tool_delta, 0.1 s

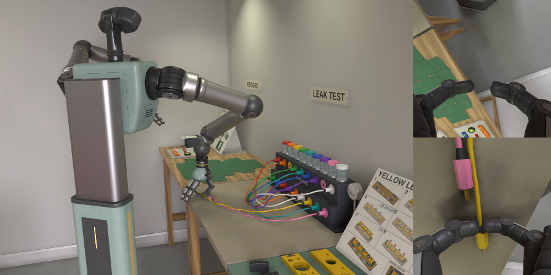R -46 626 1701, -4 100 -3, -85 -5 -52, 1, tips 0 -12 126, 23 95 135, 0 7 127, -23 93 137. L -343 310 1937, 0 100 0, -97 0 26, 20, tips 0 20 129, 23 -103 129, 0 -18 131, -23 -102 129. Base. Camera 628, -1 20 98, 100 4 0

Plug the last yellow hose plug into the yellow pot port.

R500501483500500500499t500511494i500493505m500484491r500494504 L500500500500500500501t500500500i500500500m500499500r500500500 B500500500
